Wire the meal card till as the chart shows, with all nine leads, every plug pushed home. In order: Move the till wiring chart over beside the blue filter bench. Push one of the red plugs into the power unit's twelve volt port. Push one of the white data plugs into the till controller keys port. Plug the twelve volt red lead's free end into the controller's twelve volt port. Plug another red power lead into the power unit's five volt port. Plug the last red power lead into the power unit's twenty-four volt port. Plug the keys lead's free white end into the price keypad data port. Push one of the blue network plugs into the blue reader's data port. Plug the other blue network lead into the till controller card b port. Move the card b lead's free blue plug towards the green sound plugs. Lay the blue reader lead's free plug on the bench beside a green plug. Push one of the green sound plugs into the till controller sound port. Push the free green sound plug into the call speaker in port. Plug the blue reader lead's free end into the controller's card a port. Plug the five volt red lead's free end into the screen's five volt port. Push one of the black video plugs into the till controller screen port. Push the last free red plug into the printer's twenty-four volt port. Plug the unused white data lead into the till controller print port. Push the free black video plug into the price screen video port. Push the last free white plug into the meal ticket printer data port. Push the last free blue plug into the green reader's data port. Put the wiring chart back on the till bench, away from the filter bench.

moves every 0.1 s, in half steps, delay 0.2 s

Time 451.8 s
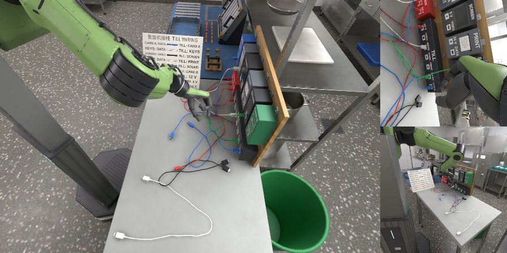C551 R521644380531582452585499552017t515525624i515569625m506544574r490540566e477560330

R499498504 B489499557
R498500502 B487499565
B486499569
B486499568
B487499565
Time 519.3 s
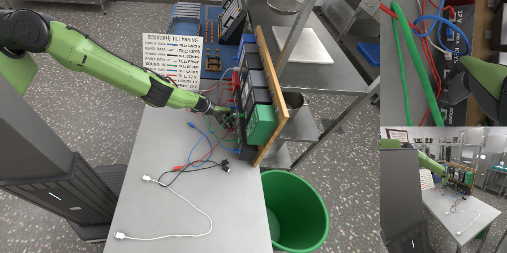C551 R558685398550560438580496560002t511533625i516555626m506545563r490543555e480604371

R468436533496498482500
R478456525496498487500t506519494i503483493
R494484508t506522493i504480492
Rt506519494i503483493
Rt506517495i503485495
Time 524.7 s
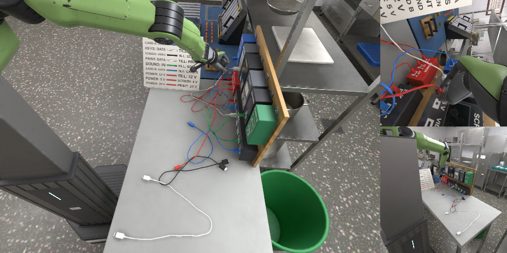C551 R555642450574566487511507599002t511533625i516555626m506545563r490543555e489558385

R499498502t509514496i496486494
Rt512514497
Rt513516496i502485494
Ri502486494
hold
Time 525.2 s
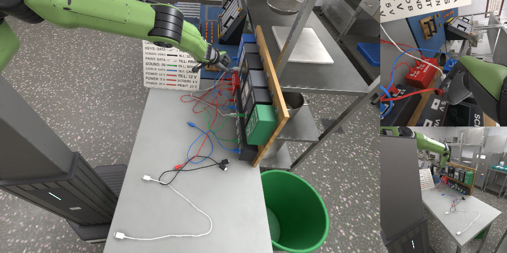C551 R556642450574566489510506599000t508534625i517554626m506545563r490543555e489559384

hold
Rt506519494i501486495
R504504497504504500500
R513516491512514504500
R520526488515516505500
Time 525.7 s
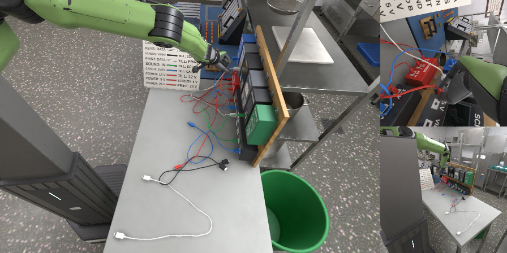C551 R556642450574566489510506599001t512533625i518555626m506545563r490543555e489561384

R518522491510510503500t506517495i501484494
R513514496
R510506498
R508502497
R507500499501500498500
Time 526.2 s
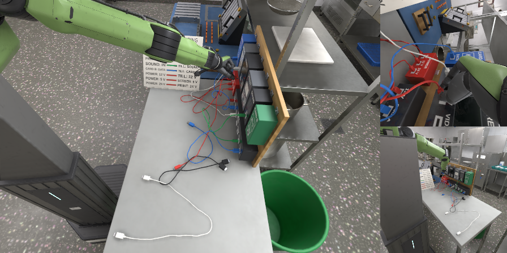C551 R560647448571569488519498598001t512534625i516556627m506545563r490543555e486571382

R507500499
R507498499
R506498501502500501500t504517495
Rt504518494i503482493
Rt503521493i504480492
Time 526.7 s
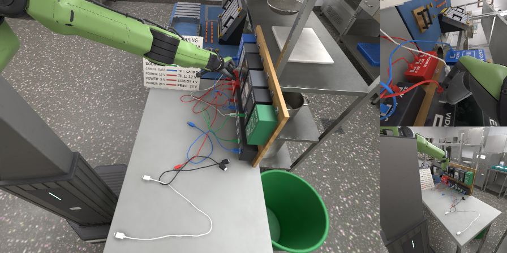C551 R562647447572569488519497598002t513534625i516556626m506545563r490543555e485572382

Rt503524491i504477490
Rt504527490i505475489
R500500500t504531487i506471486
R495500502i506470485
R492500503497496501500t505531487
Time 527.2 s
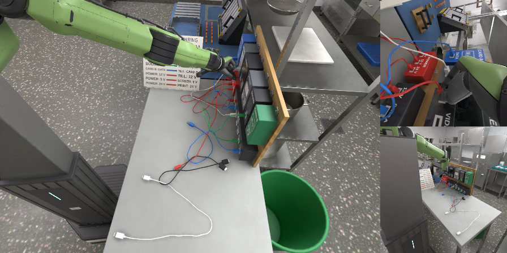C551 R562647448571569489519497598001t513534625i516555626m506545563r490543555e485573382

R493500501492488498500t507525491i504477490
R495500497487484494500t510516495i503485494m500501499
R495500497486482493500
R495500497486480493500t511516496
R495500497487480494500
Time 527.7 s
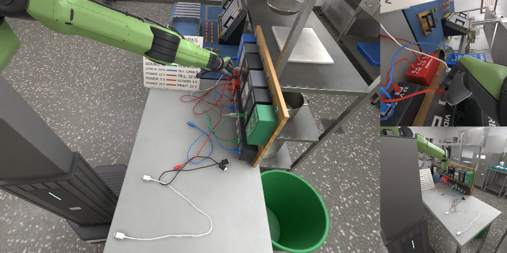C551 R561647448573567490512502599000t507535624i518554626m506545563r490543555e486571382

R496500496489484495500
hold
R498498499500498500500
hold
hold
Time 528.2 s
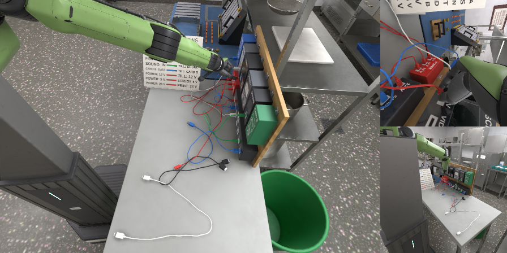C551 R560647447578563494498512599002t511533625i518554626m506546562r490543555e487569381

R502500501506512501500
R503498504514526503500
R503498504518530505500t507518495i500486495
R503498504516528504500
R501498503508518502500
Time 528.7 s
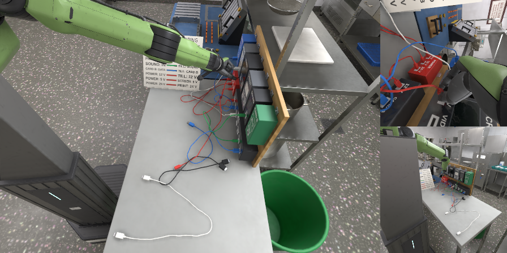C551 R560647447575565489510505599002t511533625i518554626m506546562r490543555e486571382

hold
R500500500500500500500
hold
hold
R499498497500490504500
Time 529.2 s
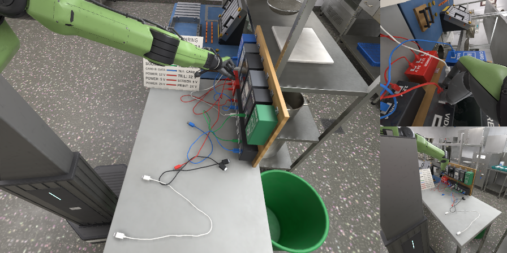C551 R561647448573566485520500598002t513533625i516556627m506546562r490543555e485573382

R500498496498482508500t504517495i503484494
R500498496499486506500
hold
hold
hold
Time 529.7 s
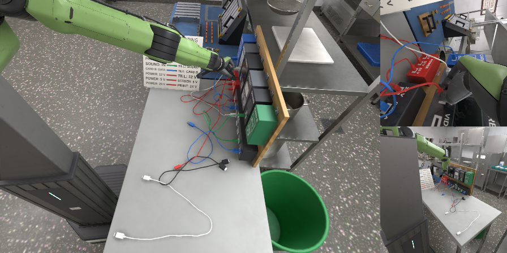C551 R561647447572569492511501599002t512533625i517555626m506546562r490543555e486570382

hold
R500498500
R502498501501500498500
R504498500
hold
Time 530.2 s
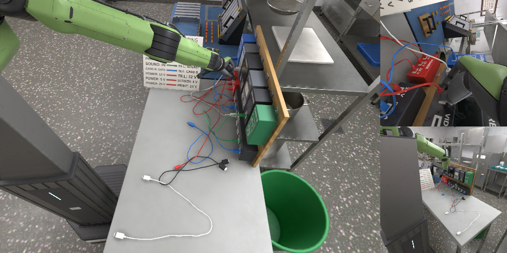C551 R561647447572569492511501599002t512533625i517555626m506546562r490543555e486570382

R504500500
R504500500t503518495
hold
Rt503520493i502482493m500499501
R503500499500500500500t504523492i503479491
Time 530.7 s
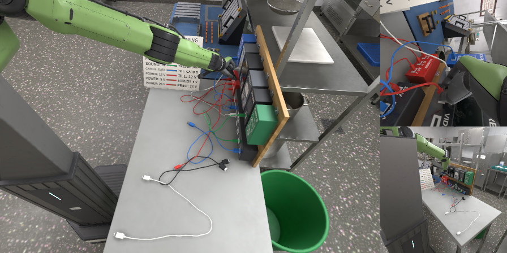C551 R562647447572569492511500599002t512533625i517555626m506546562r490543555e486571382

Rt505526491i505477490
Rt505530488i505473487
R505500498t506532486i506471485
R506502496t506532487
R506502496
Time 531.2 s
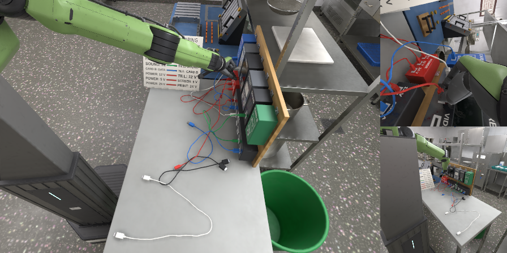C551 R562647447572569492511500599001t511534625i516555626m506545563r490543555e486571382

R508500497
hold
hold
R509502500501500498500
R511504501t507531488i505473487
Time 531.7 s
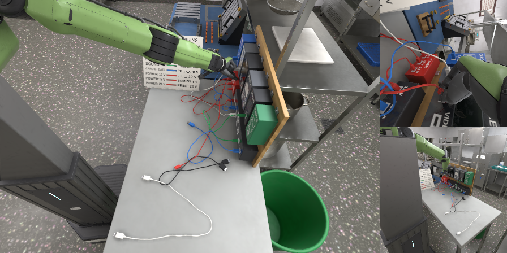C551 R562647447572569493511500599001t510534625i517554626m506545563r490543555e486572382

R512504499
R513504497
hold
Rt506530488i505474487
hold
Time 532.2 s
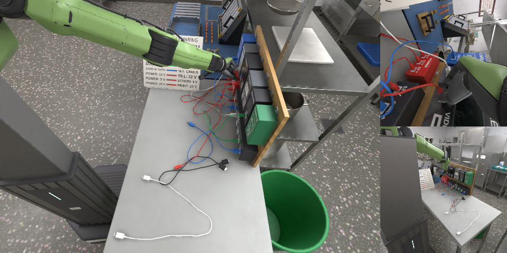C551 R563648447573568493511499599001t511533625i517554626m506545563r490543555e485573382

hold
R513502500501500498500t507535485i506470484
R516502499t507536484
R518502496i506469484
hold
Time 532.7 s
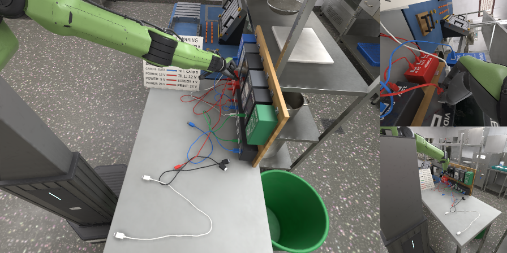C551 R563648447573568493511498599001t512533625i517554626m506545563r490543555e485574383

R518504496i506469483
hold
hold
hold
R520502492t507539481i507465480
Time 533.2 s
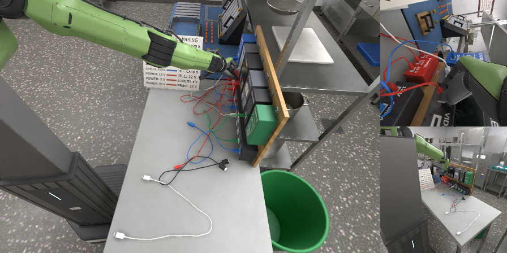C551 R563648447573568494510498599001t513533625i517554626m506545563r490543555e484575383

R521500490t507541480i507463478
R521500488t507542479i508463477
hold
R517502493
hold
hold
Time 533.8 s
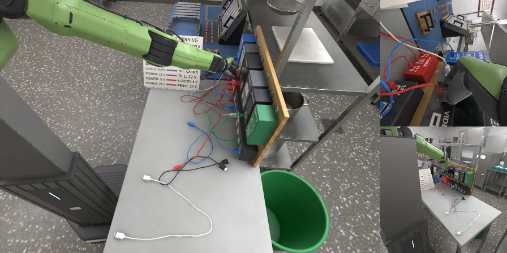C551 R564647447573568494510498599001t512534625i517554626m506545563r490543555e485574383

R521502493499500497500
R525502495502500496500
R526504493
R528504494
hold
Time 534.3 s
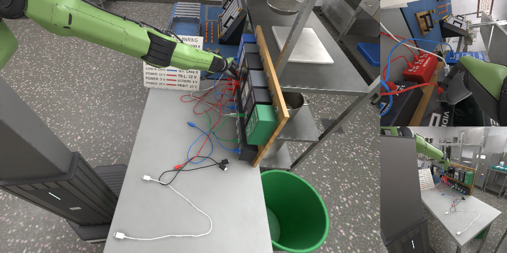C551 R565647447574568495510497599001t513533625i517554626m506545563r490543555e484576384

R521504493t504533486i505471485
R508502493496502500500t501512497i501490496
R495502493495502502500t500499500i500501500
R494502495496500503500t500498500i500501500
Rt501496500i500502500
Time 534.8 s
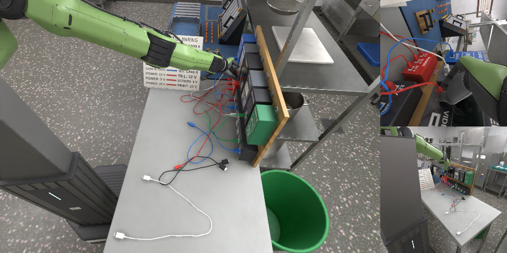C551 R565647447574567493511499599002t513533625i516555626m506545563r490543555e485573383

Rt501495500i500502499
Rt501494499i499508498m500498503r500498504
R498500499t501497499i499508497m500497505r500499505
Rt501500499m500499507r500500506
Ri499502501m500500504r500499506
